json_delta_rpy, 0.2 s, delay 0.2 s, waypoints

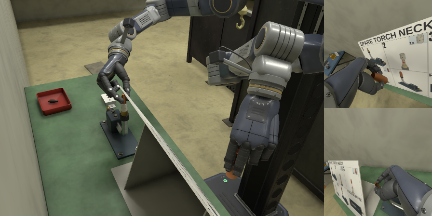R 507 -70 184, -17 84 -52, 98 19 0, 0, tips 12 40 122, 16 59 126, 7 45 63, -10 42 56, -22 42 51. L 402 269 206, 0 0 -100, -77 -64 0, 17, tips 16 -30 124, 24 -62 126, 6 -61 126, -10 -43 56, -22 -42 51. Base. Camera 721 545 607, -39 -72 -58, -89 45 4

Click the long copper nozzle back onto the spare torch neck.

{"right": {"position": {"x": 2.4, "y": -2.6, "z": 0.0}, "rotation": {"roll": 0.0, "pitch": -0.1, "yaw": -1.4}, "thumb": {"thumb_x": 7.2, "thumb_y": 24.9, "thumb_z": -11.1}, "index": {"index_x": 5.6, "index_y": -30.6, "index_z": -15.6}, "middle": {"middle_x": 0.0, "middle_y": 0.4, "middle_z": -0.2}, "ring": {"ring_x": -0.2, "ring_y": 0.1, "ring_z": 0.0}, "little": {"little_x": 0.6, "little_y": -0.6, "little_z": 0.2}}, "left": {"position": {"x": 0.3, "y": -0.3, "z": 0.5}, "rotation": {"roll": 0.2, "pitch": -0.1, "yaw": -0.4}, "grip": 0.02, "thumb": {"thumb_x": 1.9, "thumb_y": -16.0, "thumb_z": -5.0}, "index": {"index_x": -2.3, "index_y": 10.1, "index_z": -3.1}, "middle": {"middle_x": -0.5, "middle_y": 6.6, "middle_z": -2.9}, "ring": {"ring_x": -0.1, "ring_y": -0.3, "ring_z": -0.2}, "little": {"little_x": 0.4, "little_y": 0.0, "little_z": 0.1}}, "base": {"forward": -0.1, "left": -0.1, "turn_left": 0.0}}
